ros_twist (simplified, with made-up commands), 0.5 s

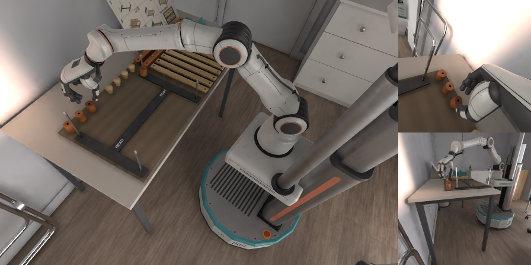R 757 389 866, 0 1 -100, 77 63 1, 42, tips 21 35 177, 34 98 178, 9 98 178, -14 57 94, -30 55 84. Base. Camera 60 635 1617, 27 -46 -84, -79 -61 8

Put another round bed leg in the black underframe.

twist: {linear: {x: 0.000, y: -0.001, z: -0.073}, angular: {x: 0.00, y: 0.00, z: 0.00}}
gripper: {position: 0.035}
thumb: {thumb_x: 0.000, thumb_y: 0.008, thumb_z: 0.000}
index: {index_x: 0.000, index_y: -0.010, index_z: 0.000}
middle: {middle_x: 0.000, middle_y: -0.007, middle_z: 0.000}
ring: {ring_x: 0.000, ring_y: 0.000, ring_z: 0.000}
little: {little_x: 0.000, little_y: 0.000, little_z: 0.000}
cmd_vel: {linear: {x: 0.000, y: 0.000}, angular: {z: 0.000}}
